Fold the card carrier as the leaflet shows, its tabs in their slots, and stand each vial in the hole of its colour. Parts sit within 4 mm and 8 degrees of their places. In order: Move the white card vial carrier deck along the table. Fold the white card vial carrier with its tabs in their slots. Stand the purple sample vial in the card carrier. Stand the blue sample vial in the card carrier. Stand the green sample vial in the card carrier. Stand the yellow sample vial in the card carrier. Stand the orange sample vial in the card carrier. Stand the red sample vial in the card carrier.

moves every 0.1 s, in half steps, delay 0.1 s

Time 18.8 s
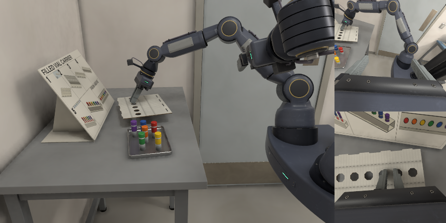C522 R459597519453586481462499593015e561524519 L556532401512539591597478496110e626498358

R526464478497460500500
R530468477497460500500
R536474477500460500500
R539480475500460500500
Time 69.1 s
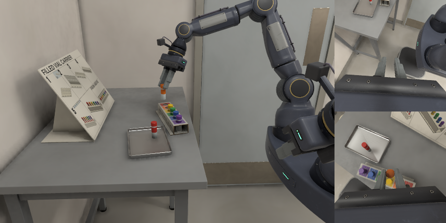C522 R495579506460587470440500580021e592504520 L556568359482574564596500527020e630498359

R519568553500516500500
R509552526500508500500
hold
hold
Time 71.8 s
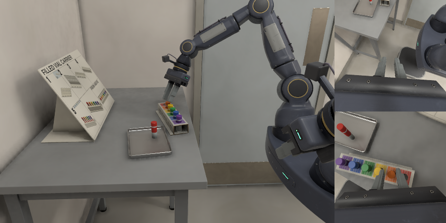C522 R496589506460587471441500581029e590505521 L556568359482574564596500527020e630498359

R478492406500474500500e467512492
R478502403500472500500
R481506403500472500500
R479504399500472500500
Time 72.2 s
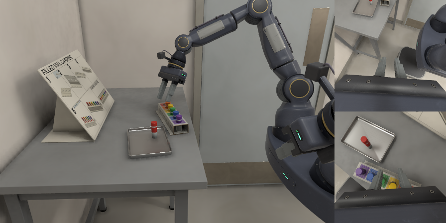C522 R491589486467587464426500568038e582507518 L555568359482574564596500527020e630498359

R481504403500472500500
R481504403498472501500
R481506403498472501500
R483506412500476500500
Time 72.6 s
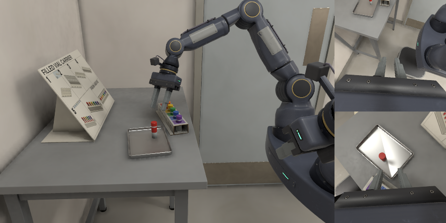C522 R487590468474587458416500553038e572512512 L555569359482574564596500527020e630498359

R489502441500484500500
hold
R501498502
R501498504498500501500
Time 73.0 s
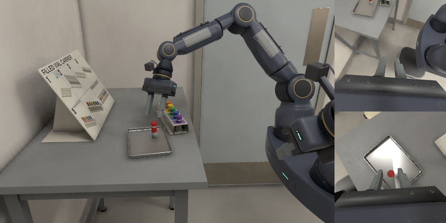C522 R485591458478587456411500545038e567514509 L555569359482574564596500527020e630498359

hold
hold
R502512499
R500524500
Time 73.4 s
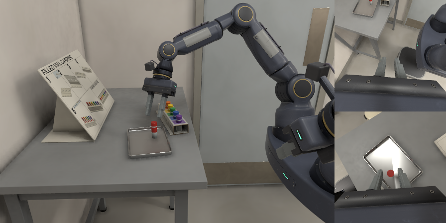C522 R485592458478587456411500545038e567514509 L556569359482574564596500527020e630498359

R501536502
R501536502500500500481
R503528500
R501514502
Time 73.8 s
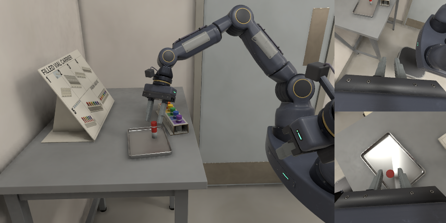C522 R484598458478587456411500545038e565516509 L555569359482574564596500527020e630498359

hold
hold
R503500500
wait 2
R503456500500500500490
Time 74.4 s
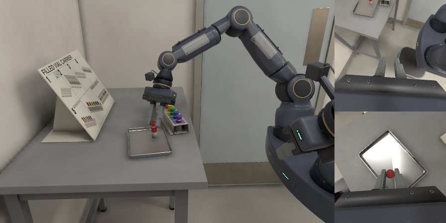C522 R484599458478587456411500545021e565516509 L556569359482574564596500527020e630498359

R503414503500502500490
R502392511500510500490e537470500
R504402526500518500500e541470505
R507430557500524500500e546472516
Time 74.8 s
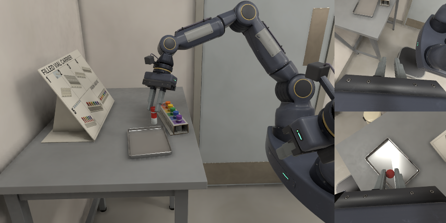C522 R485581460475587458414500551021e572510509 L556568359482574564596500527020e630498359

R513464586500524500500
R517486603500524500500
R517496606500524500500
R516500605500524500500
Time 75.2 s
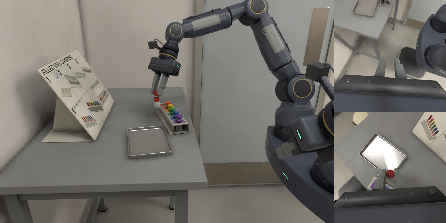C522 R488576480468587463424500565021e582506515 L556569359482574564596500527020e630498359

R516502605500524500500
R519502608500524500500
R519502608500524500500
R517506606500524500500
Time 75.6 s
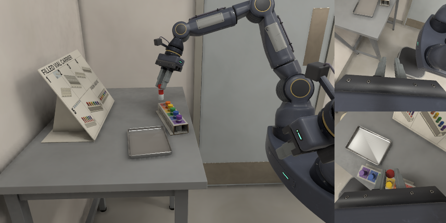C522 R491577502461587468437500578021e589504519 L556568359482574564596500527020e630498359

R518516601502524499500
R515544579502520499500
R510566555500516500500
R505552527500510500500
